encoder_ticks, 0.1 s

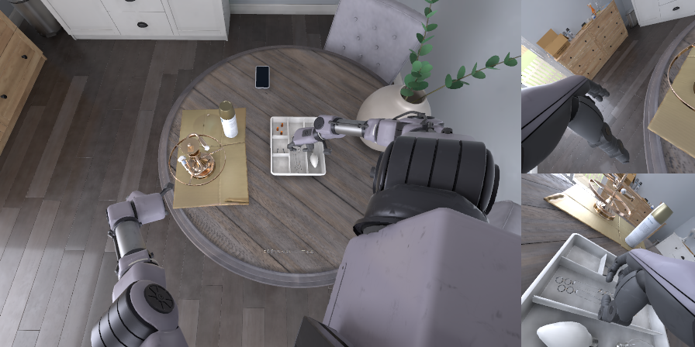R joints -26 46 70 103 -25 -69, 226 -567 52, 0 -1 -100, 98 21 -1, 13, tips 16 27 108, 23 66 109, 5 43 74, -11 40 66, -27 38 59. L joints 56 -22 2 136 31 -132, 618 -83 171, 0 0 -100, -100 0 0, 96, tips 15 12 123, 26 -105 124, 5 -106 125, -16 -106 122, -40 -102 103. Torso joints 655. Base. Camera 183 -52 983, 15 -34 -93, -91 -41 0
1747,2574,2840,3216,1763,1262,13,16,27,108,23,66,109,5,43,74,-11,40,66,-27,38,59,2690,1793,2073,3591,2400,544,96,15,12,123,26,-105,124,5,-106,125,-16,-106,122,-40,-102,103,655,0,0,2048

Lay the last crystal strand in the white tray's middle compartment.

1660,2623,2958,3179,1813,1348,14,16,26,108,23,66,109,5,43,74,-12,40,66,-27,38,59,2692,1793,2071,3590,2400,546,96,15,12,123,26,-105,124,5,-106,125,-16,-106,122,-40,-102,103,655,0,0,2048
